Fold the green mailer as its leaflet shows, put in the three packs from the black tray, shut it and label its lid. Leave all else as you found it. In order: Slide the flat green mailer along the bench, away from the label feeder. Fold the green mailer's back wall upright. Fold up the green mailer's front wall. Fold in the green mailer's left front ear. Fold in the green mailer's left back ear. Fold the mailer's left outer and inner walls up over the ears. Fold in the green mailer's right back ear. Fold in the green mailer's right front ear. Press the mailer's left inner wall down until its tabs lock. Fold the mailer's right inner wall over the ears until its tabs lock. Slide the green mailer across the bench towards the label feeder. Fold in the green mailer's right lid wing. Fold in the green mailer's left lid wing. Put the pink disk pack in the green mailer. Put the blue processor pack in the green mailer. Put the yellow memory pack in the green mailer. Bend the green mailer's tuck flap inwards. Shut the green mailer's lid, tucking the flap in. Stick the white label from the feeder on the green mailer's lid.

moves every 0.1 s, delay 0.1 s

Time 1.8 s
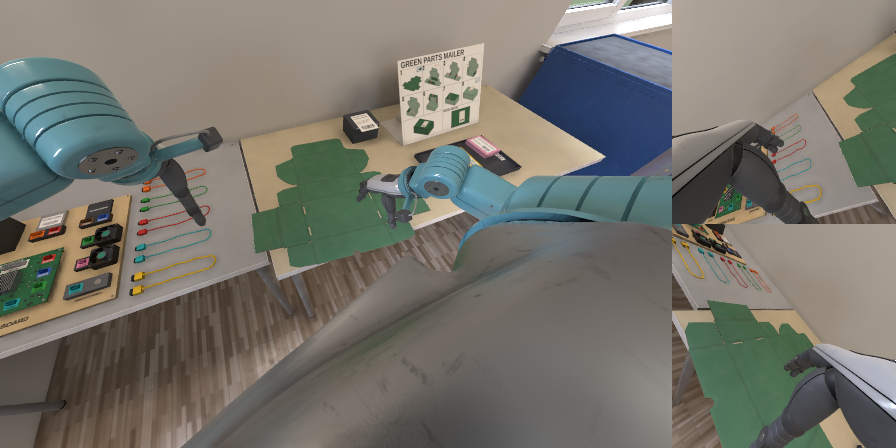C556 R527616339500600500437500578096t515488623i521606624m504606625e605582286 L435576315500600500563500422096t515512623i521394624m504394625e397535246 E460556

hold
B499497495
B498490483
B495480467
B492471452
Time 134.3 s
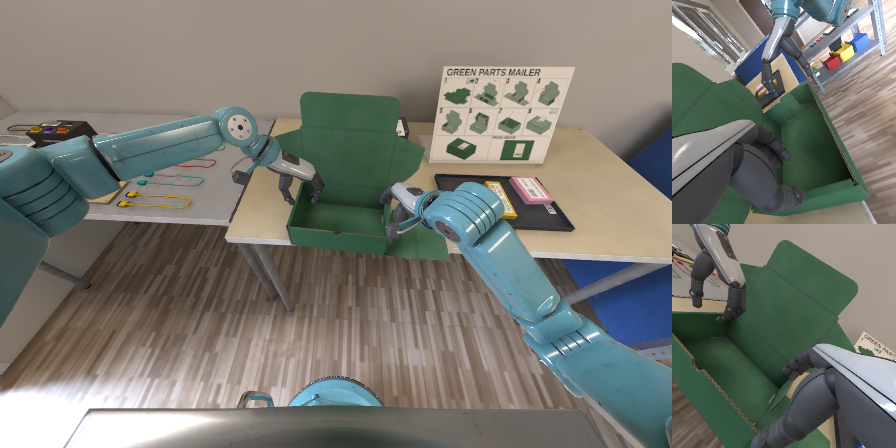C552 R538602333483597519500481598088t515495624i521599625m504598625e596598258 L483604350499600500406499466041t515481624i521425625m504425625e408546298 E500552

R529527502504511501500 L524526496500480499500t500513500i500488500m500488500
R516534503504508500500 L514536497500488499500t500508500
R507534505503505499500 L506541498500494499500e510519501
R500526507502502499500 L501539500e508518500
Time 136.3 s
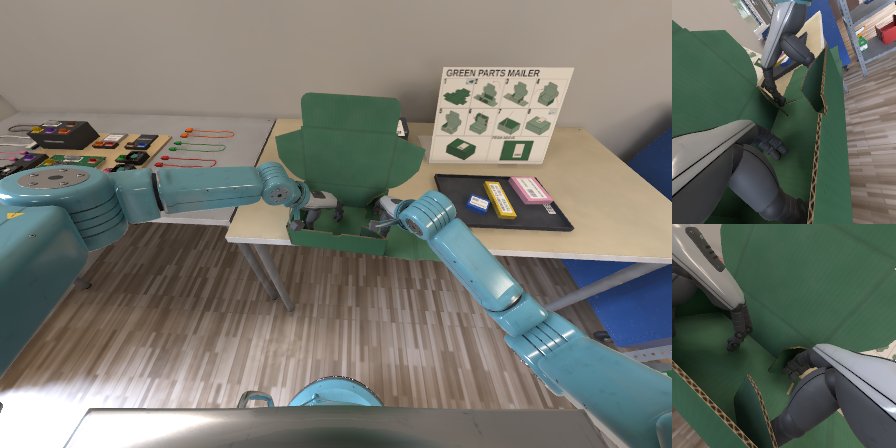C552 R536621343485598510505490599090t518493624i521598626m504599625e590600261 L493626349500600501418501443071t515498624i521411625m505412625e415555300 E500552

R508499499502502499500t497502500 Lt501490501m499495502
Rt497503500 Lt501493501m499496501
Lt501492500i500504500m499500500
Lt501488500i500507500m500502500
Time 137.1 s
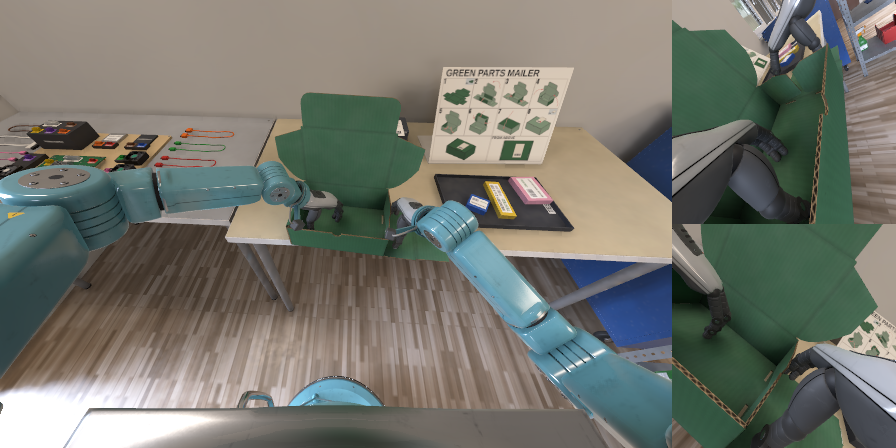C552 R540620342487598515508486599088t515495624i521598626m504599625e592601259 L493626349500600500418500443063t515493624i521416625m505415625e415555300 E500552

R527499475513503495500t500492499i500508499m500508500 Lt500496500i500500501
R538502459520504493500e539497436 L497513498t500498500i500499500m500498500
R538509451523505493500e537492421 Lt500499500i500498500m500498500
R530517452523504494500
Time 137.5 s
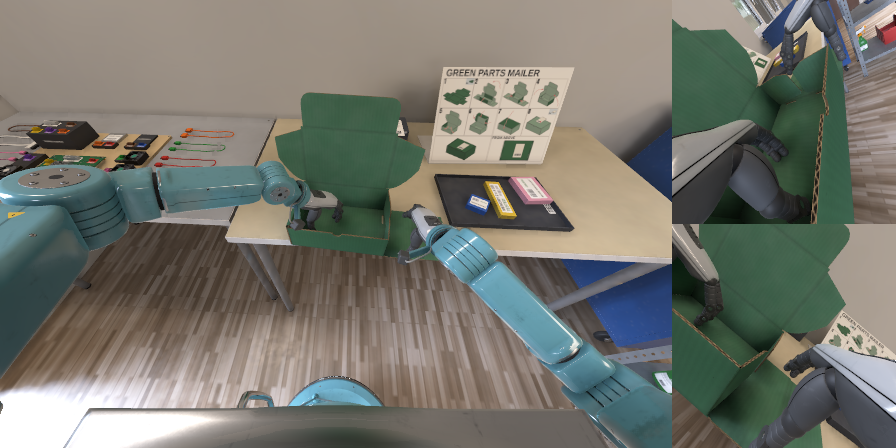C552 R552620330495593535511465593096t515488623i521605625m504606625e605599235 L493626349500600500418501443062t515492624i521416625m505414625e415555300 E500552

R522523457521502495500 Lt501500500i501497500m500498500
R517526462519502495500 Lt500501500
R513530466518502495500
R508534471517502495500e476500458
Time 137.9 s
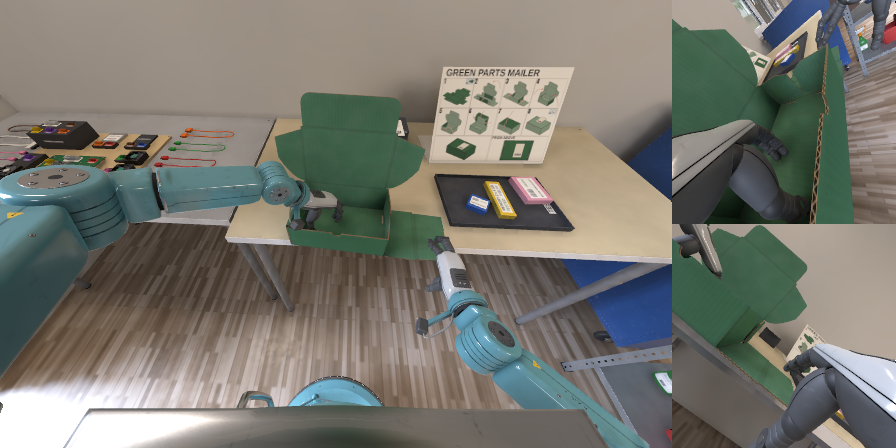C552 R562629313504578562511438578096t515488623i521604625m504607625e602596205 L493626349500600500418500443063t515492624i521415625m505412625e415555300 E500552

R504537475516502495500e488501485
R501535483514501496500e492506501 Lt500502501
R500533493512500498500e489512509
R500525510508500499500e489514516
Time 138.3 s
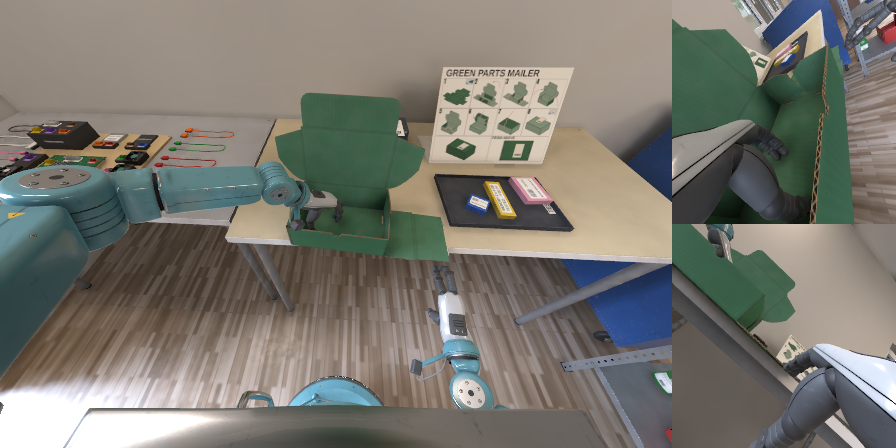C552 R564643304510563577508422562096t515488623i521604625m504607625e597599203 L493626349500600500418500443064t515492624i521415625m505412625e415555300 E500552

R503513527504499500500e492513522 Li500497500
R503492529501500502500e499505514
R501470519501500505500e505497501
R495455510501498509500
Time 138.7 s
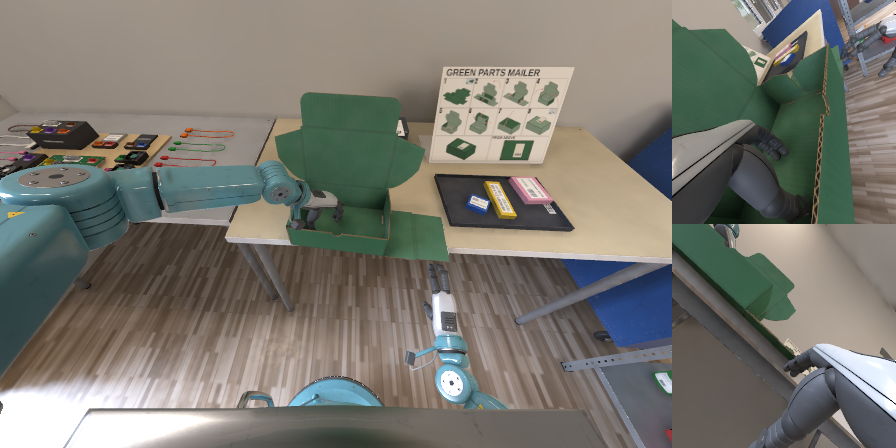C552 R564645313508558581509418557096t515488623i521604625m504606625e596602208 L493626349500600500418500443064t515493624i521415625m505412625e415555300 E500552

R489448507501495513500
R480447507500493517500
R471449507499493520500
R463456507499492519500
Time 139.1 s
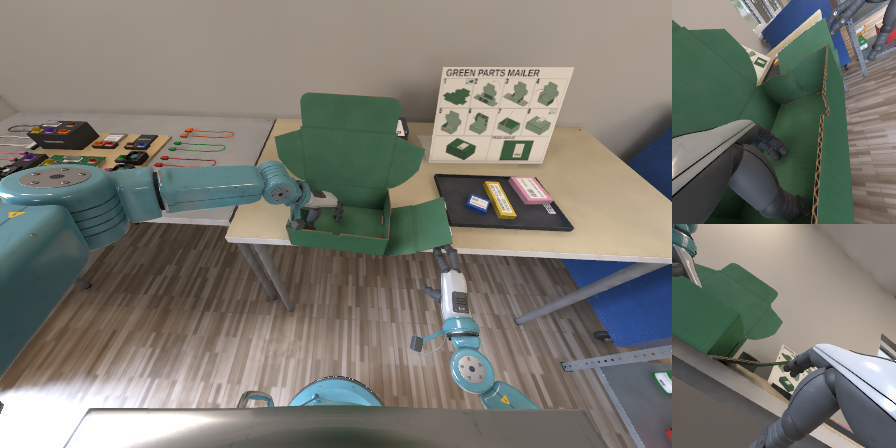C552 R558623316490557582522421558096t515488623i521603625m504606625e598599206 L493626349500600500418500443064t515493624i521415625m505412625e415555300 E500552

R457464508498492518500i501504499e490511512
R457475509498493514500e487513518
R461484510498493510500i501504499e485514520
R469491517498494506500e486514524
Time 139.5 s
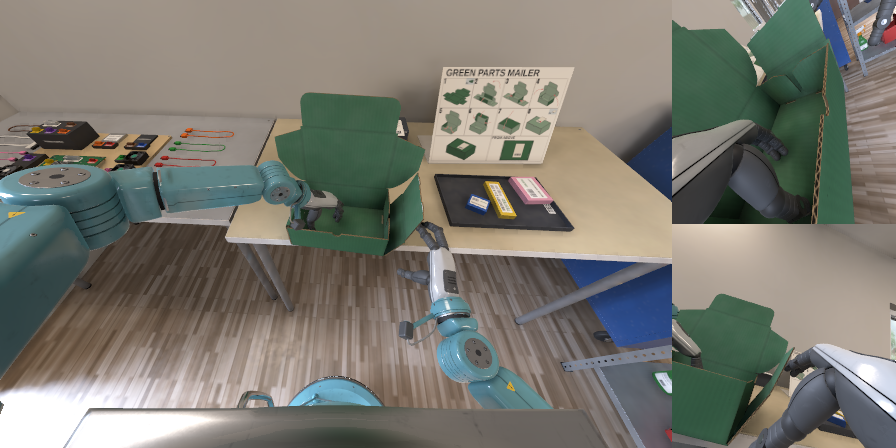C552 R539609319469554578534430563096t515488623i521606624m504606625e593604212 L493626349500600500418500443064t515492624i521415625m505412625e415555300 E500552

R477495527499496502500e488512532
R483495532497493497500e504503544
R486494530493487491500i501501500e525491557
R488496525487482486500e538477567
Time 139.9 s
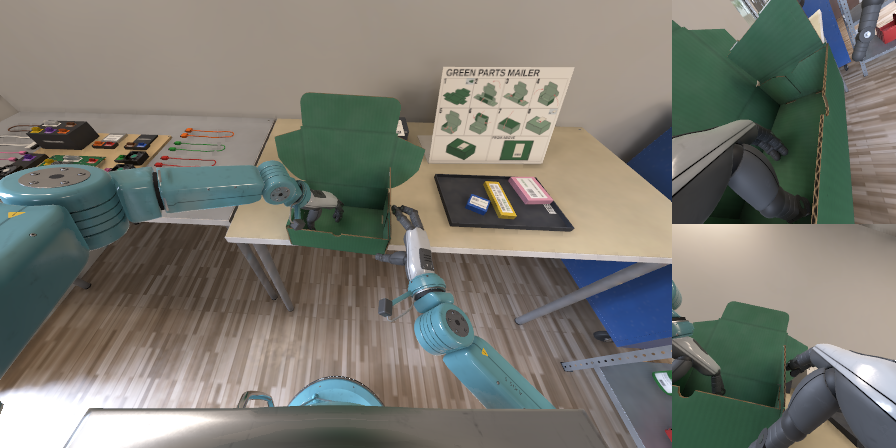C552 R530606329461557572527432568096t515488623i521607624m504606625e594606230 L493626349500600500418500443064t515492624i521414625m505412625e415555300 E500552

R487501520481480484500i501500500e538466571
R488506515477482484500e527462567
R491509512475486486500i501498501e514464559
R494511510473491488500
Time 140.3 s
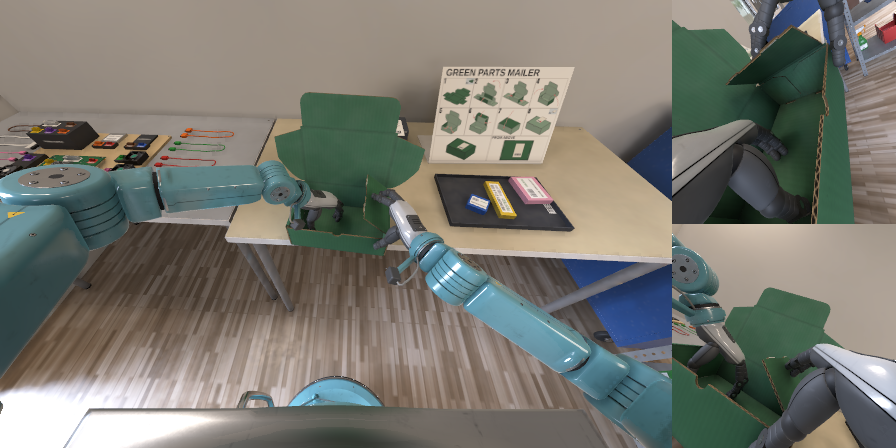C552 R525607336462582543494451587096t516487623i522608623m504607625e606592258 L493626349500600500418500443064t515493624i521414625m505412625e415555300 E500552

R496512508472494489500m500499500
R498513506475497489500i499499500
R499514504479500490500t499502500
R500514502484503489500t499502501
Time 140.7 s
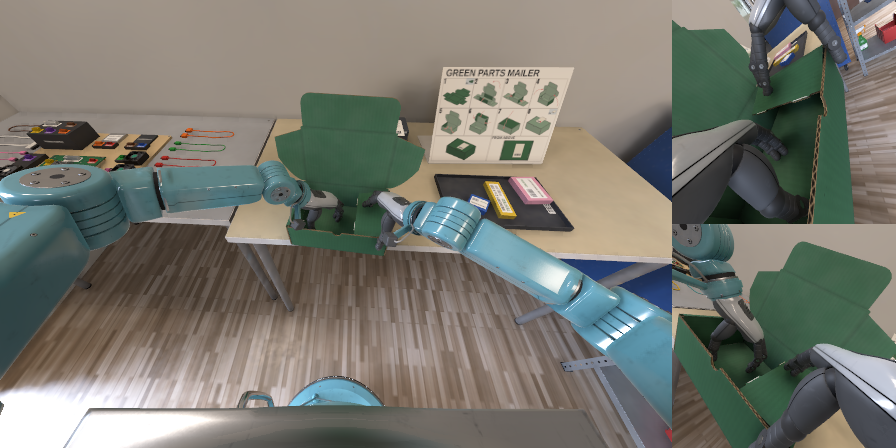C552 R524612337475596508483487598096t516486622i521605624m504608625e601584273 L493626349500600500418500443064t515492624i521414625m505412625e415555300 E500552

R500514500487504486500m499497501
R500511500492504489500t499503501
Rt499504501
R501504502499501499500t499505501m499496501
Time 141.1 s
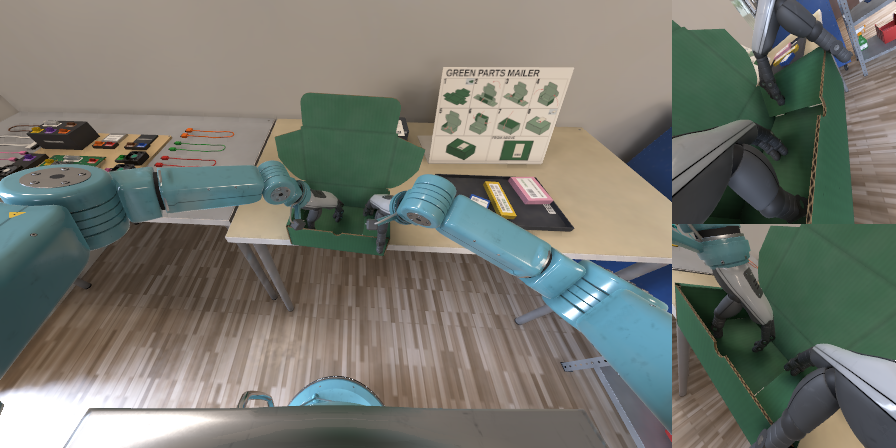C552 R525616336490599494486504599096t515486622i521606624m505608625e596583279 L493626349500600500418500443064t515492625i521414625m505412625e415555300 E500552

hold
Rt499504501m498496501
Rt499504501m498496501
Rt499505501m498495501
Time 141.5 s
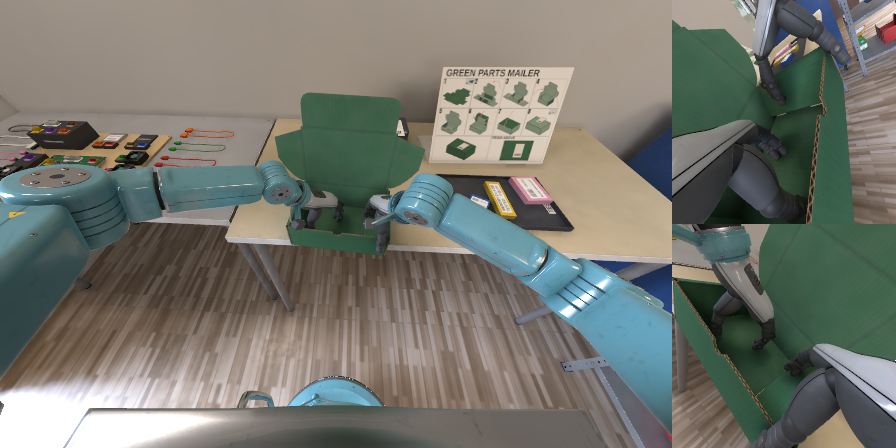C552 R525616336491599494486505599096t516488623i521606624m504607625e595583280 L493626349500600500418500443064t515492625i521414625m505412625e415555301 E500552

hold
Rt499505501
Rt498503500
hold
hold
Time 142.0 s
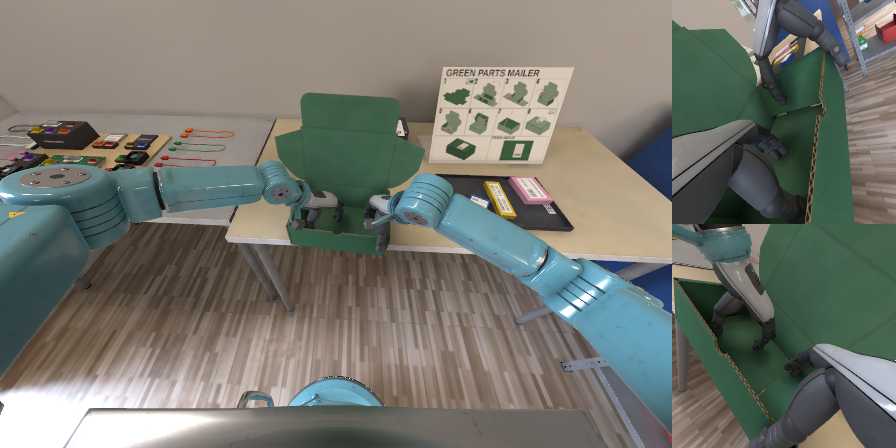C552 R525616336491599494486505599096t515492623i521606624m504606626e595583279 L493626349500600500418500443064t515492625i521414625m505412625e415555300 E500552

hold
Rt499501500m499497500
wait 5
Rm499498500
hold
hold
hold
hold
Rm499498501
hold
Rm499499501
hold
Rt500501500
hold
hold
R504503497502488499500
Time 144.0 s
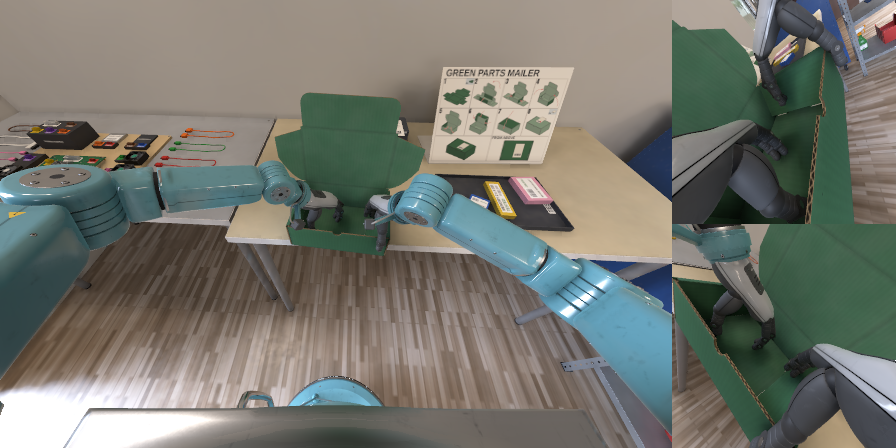C552 R525616336491599494486505599096t516492623i521606624m504606626e595583279 L493626349500600500418500443064t515492625i521414625m505412625e415555300 E500552

R508504494504474498500
R513505494504466499500
R515504498503464499500t499509503i500493501m500497499
R514504504503464500500t499507502i500487501m500491499
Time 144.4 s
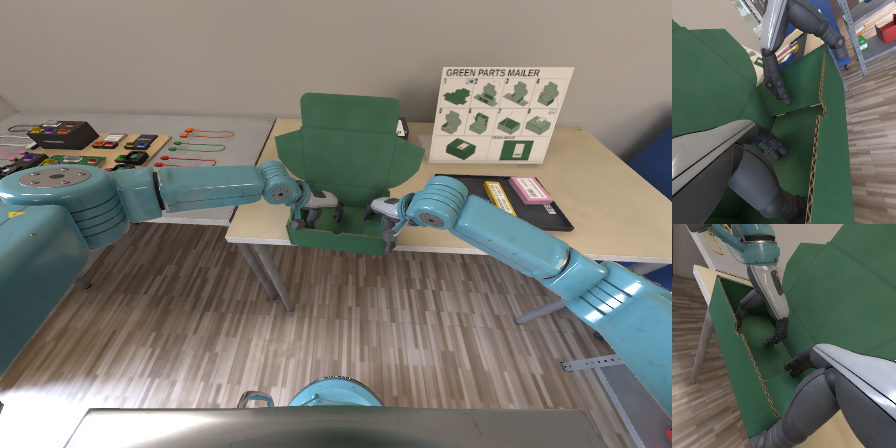C552 R529617334496600496450501587096t516493623i521605624m504607626e605578276 L493626349500600500418500443064t515492625i521414625m505412625e415555300 E500552

R510504510503465501500t500504501i500485501m500499500
R506503514503467501500t500499500i500487501
R503503515503469501500i500493501m500503501
R501502514503473501500t500507501i500497501m500494501
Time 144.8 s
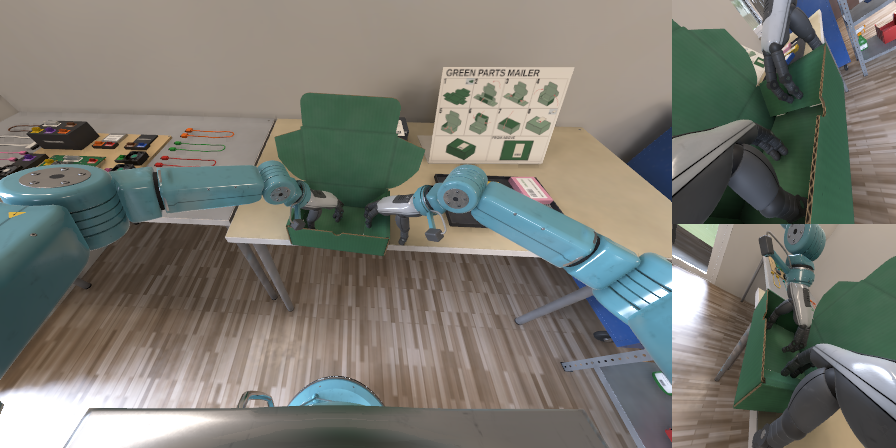C552 R533618338497600499414498552085t515498625i521589626m504605625e606573278 L493626349500600500418500443064t515492625i521414625m505412625e415555300 E500552

R499502511502478500500i500499500
R497502508501484500500m500495500
R495503506501490500500
R495503505500495500500t500502500i500498500m500499500
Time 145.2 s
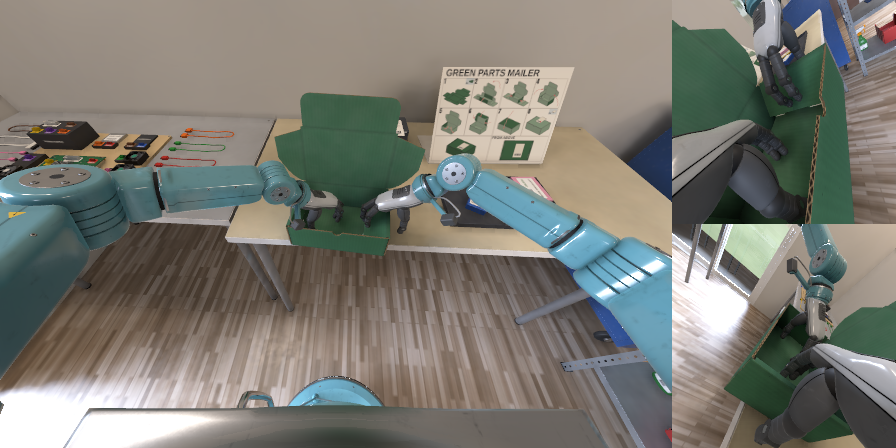C552 R533619342496600500403496525074t515504625i521588626m504599626e601573283 L493626349500600500418500443064t515492625i521414625m505412625e415555300 E500552

R496503503499497499500m500499500
R497504505499499496500i500498500
R497504507499500494500t500501500i500498500m500498500
R499504505499500494500t500501500i499497500
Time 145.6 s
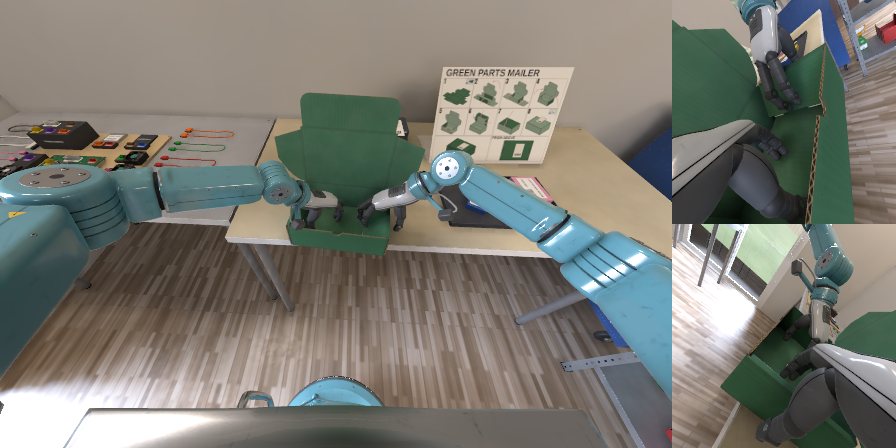C552 R531620343499600500402499521072t515506625i522587626m504598626e598572286 L493626349500600500418500443064t515492625i521414625m505412625e415555300 E500552

R502504502499500495500t500502500
R503504501499500496500m500499500
R503503501500500497500i500497500m500499500
R502503501m500499500
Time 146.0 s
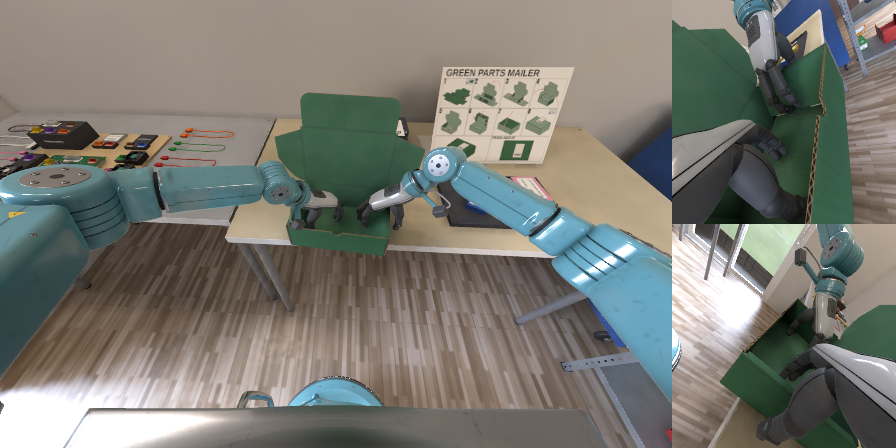C552 R532621344506600498402506521069t515508625i521586626m504597626e597571287 L493626349500600500418500443064t515492625i521414625m505412625e415555300 E500552

R502502500t500501500m500499500
Ri500497500
R501502501t500502500m500499500
Rm500499500
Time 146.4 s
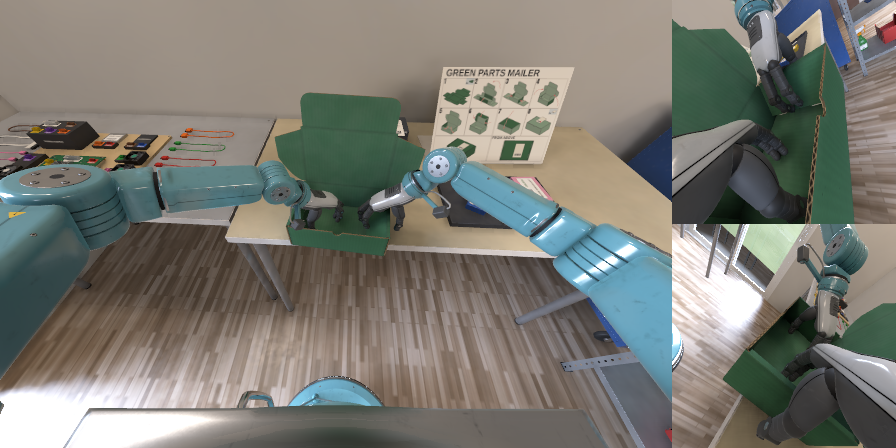C552 R532621344507600499402507521067t515508625i521586626m504596626e597571287 L493626349500600500418500443064t515492625i521414625m505412625e415555300 E500552

Ri500496500m500499500
Rm500498500
Rt500501499
Ri500496500
Rt500502500i500495500m500498500
Rt500503500i500493500m500497500
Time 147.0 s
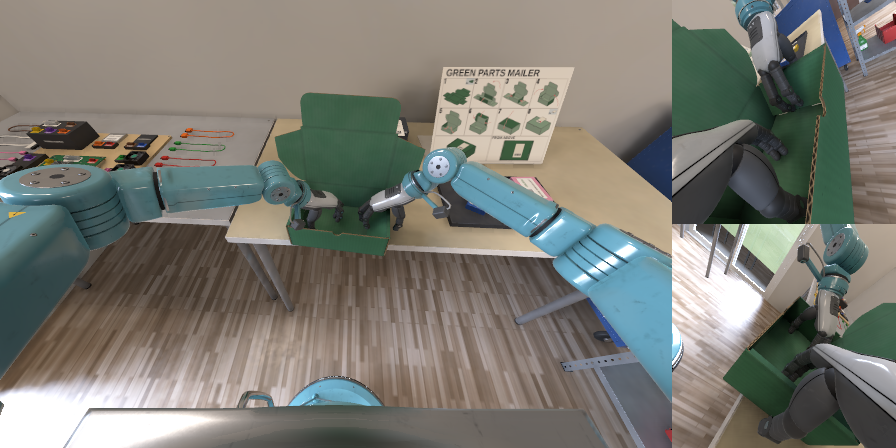C552 R532621344507600499402507521063t515511625i521585626m504594626e597571287 L493626349500600500418500443064t515492625i521414625m505412625e415555300 E500552

Rt500503500m500497500
Rt500503499i500494499m500497499
Rt500503499i500494499m500497499
Rt500504500i500493500m500496500
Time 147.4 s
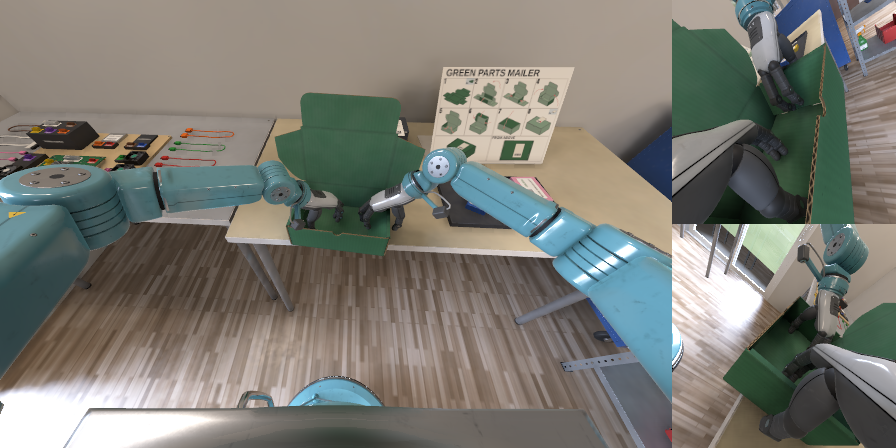C552 R532621344507600499402507521056t515514624i521581625m504590625e597571287 L493626349500600500418500443064t515492625i521414625m505412625e415555300 E500552

Rt500504500i500493500m500496500
Ri499493500
Rt500504500i499493500m500497500
Ri500493499m500497500
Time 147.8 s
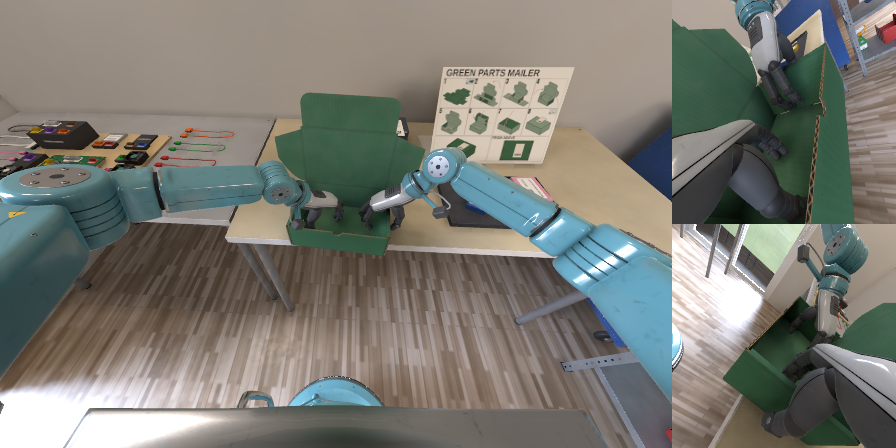C552 R532621344507600499402507521048t516518624i521577626m504585625e597571287 L493626349500600500418500443064t515492625i521414625m505412625e415555300 E500552

Rt500504499i500493499m500496500
Rt500503499i500493499m500496500
Rt500503500
Rt500502500i500494499m500498500
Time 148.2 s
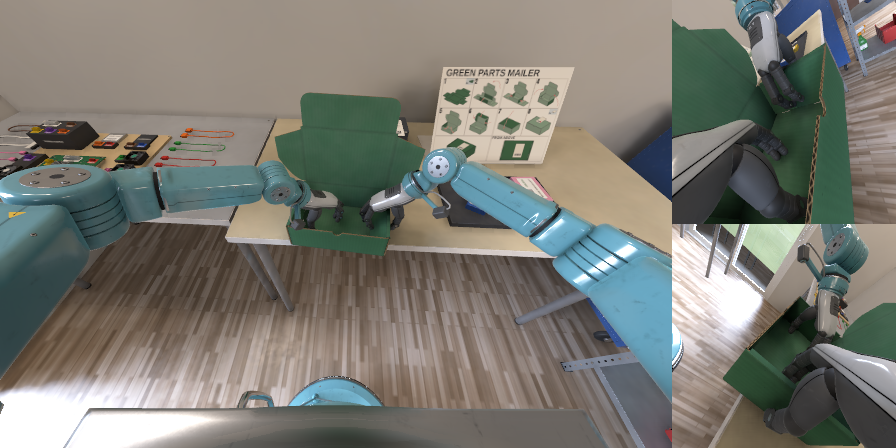C552 R532621344507600499402507521039t516523624i521573625m504581625e597571287 L493626349500600500418500443064t515492625i521414625m505412625e415555300 E500552

Rt500502500i500494499m500498500
Rt500502500i500493500m500498500
Rt500502500m500498500
Rt500503500i500494499m500498500
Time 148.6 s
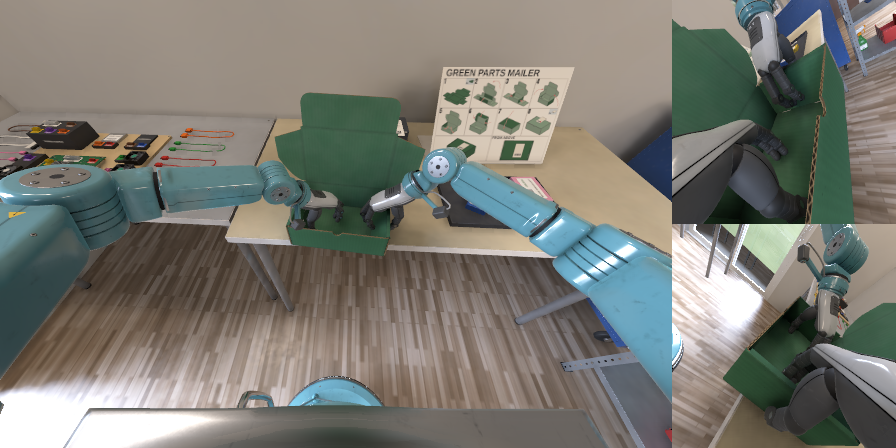C552 R532621344507600499402507521034t516525624i521570626m504579625e597571287 L493626349500600500418500443064t515492625i521414625m505412625e415555300 E500552

Rt500503500i500494499m500497500
Rt500503500i500494499
Rt500504499i499493499m500497500
Rt500506498i499492498m500497499
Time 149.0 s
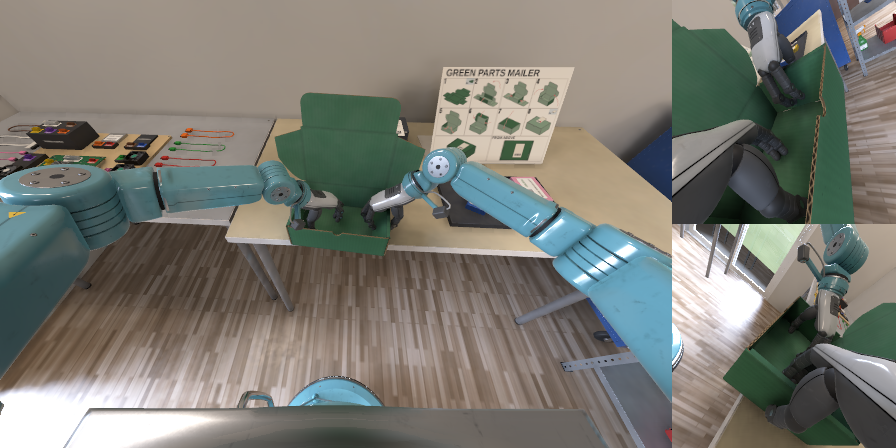C552 R532621344507600499402507521029t516527624i521567625m504575625e597571287 L493626349500600500418500443064t515492625i521414625m505412625e415555300 E500552

Rt500507498i500492498m500497499
hold
R497500502t500503500i500497500m500500501
R492501502t500499500i499500500m500502501
